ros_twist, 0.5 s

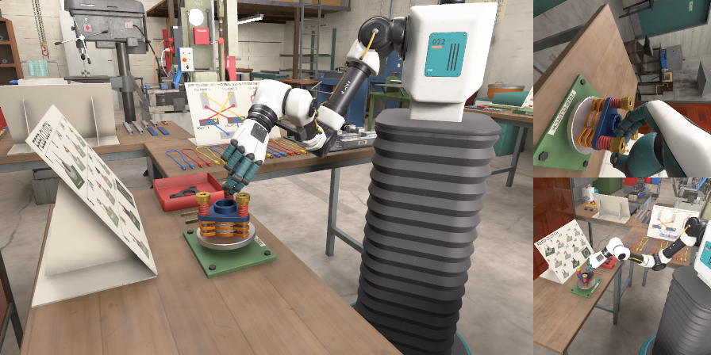R 540 -387 123, 33 -51 -79, 84 55 0, 18, tips 13 29 124, 23 62 125, 6 63 125, -10 40 58, -21 40 53. Base. Camera 1135 -44 373, -87 -38 -33, -40 92 1

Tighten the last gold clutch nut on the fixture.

twist: {linear: {x: 0.001, y: 0.001, z: -0.002}, angular: {x: -0.01, y: 0.00, z: -0.19}}
gripper: {position: 0.003}
thumb: {thumb_x: 0.002, thumb_y: 0.001, thumb_z: -0.001}
index: {index_x: 0.000, index_y: 0.002, index_z: 0.002}
middle: {middle_x: 0.000, middle_y: 0.000, middle_z: 0.000}
ring: {ring_x: -0.002, ring_y: 0.004, ring_z: -0.005}
little: {little_x: -0.001, little_y: 0.003, little_z: -0.005}
cmd_vel: {linear: {x: 0.000, y: 0.000}, angular: {z: 0.000}}
